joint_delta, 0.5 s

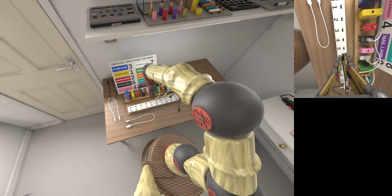R joints -23 -18 56 89 -8 55 103, 457 151 150, 1 -11 -99, 97 25 -1, 7. Torso joints 126. Base. Camera 43 194 821, 51 0 -86, 1 -100 0

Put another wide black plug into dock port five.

R497521520497492457510493 B500500500
